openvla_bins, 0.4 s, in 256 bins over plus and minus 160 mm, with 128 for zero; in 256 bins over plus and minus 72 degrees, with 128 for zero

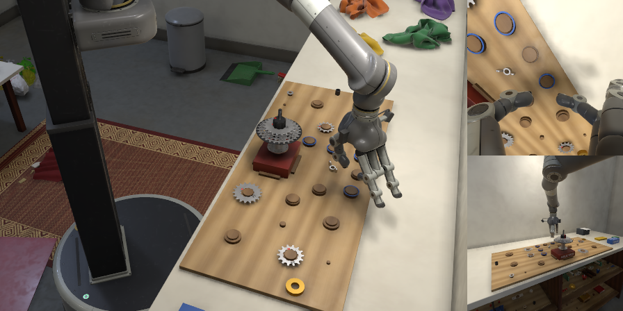R 302 42 1264, 0 77 64, 53 54 -66, 39, tips 0 -33 157, 30 118 162, 0 29 159, -30 122 159. Base. Camera 924, -1 -77 -64

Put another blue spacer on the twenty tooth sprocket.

132 151 144 128 128 128 67 128 128 128 128 128 128 128 129 129 128 128 128 128 128 128
